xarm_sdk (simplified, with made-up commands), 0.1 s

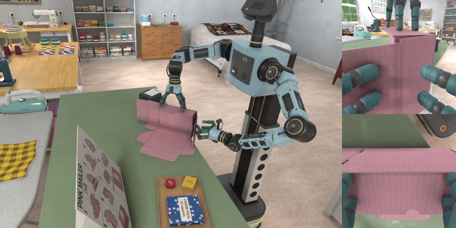R 465 -69 1028, 5 5 -100, -77 64 0, 112, tips 19 -66 131, 19 66 131, -19 66 132, -19 -66 131. L 367 81 967, 55 -84 0, -84 -55 -1, 44, tips 19 30 114, 19 -30 114, -19 -30 114, -19 30 115. Base. Camera 874 1073 1655, -29 -82 -49, -95 31 4
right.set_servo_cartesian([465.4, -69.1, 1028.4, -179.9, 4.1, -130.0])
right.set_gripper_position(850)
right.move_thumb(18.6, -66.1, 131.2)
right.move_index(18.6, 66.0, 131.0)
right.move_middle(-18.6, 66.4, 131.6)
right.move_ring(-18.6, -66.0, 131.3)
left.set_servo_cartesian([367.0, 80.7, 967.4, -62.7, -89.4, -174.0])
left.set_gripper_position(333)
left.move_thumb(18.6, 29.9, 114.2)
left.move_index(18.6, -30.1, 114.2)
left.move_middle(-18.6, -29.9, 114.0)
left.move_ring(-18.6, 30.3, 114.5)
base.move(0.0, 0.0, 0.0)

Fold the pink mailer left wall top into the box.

right.set_servo_cartesian([467.3, -67.2, 1018.0, -179.9, 2.4, -130.0])
right.set_gripper_position(768)
right.move_thumb(19.4, -58.4, 133.3)
right.move_index(18.6, 56.4, 134.4)
right.move_middle(-18.6, 65.4, 131.7)
right.move_ring(-18.6, -64.3, 131.3)
left.set_servo_cartesian([396.4, 60.9, 962.0, 69.5, -89.4, 49.2])
left.set_gripper_position(336)
left.move_thumb(18.7, 30.1, 114.2)
left.move_index(18.6, -30.1, 114.0)
left.move_middle(-18.6, -30.6, 114.6)
left.move_ring(-18.6, 30.6, 114.6)
base.move(0.0, -0.1, 0.0)
